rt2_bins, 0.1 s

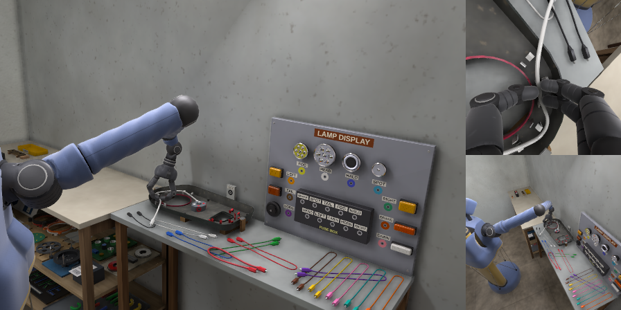R 652 -627 46, -16 31 -94, 3 95 31, 3, tips 0 -19 160, 15 4 160, -15 9 162. Base. Camera -1272 -596 832, 94 -19 -28, -19 -98 4

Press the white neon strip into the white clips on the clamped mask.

0 127 128 132 140 132 123 254 128 128 128 128 128 128 128 128 128 128 128 128
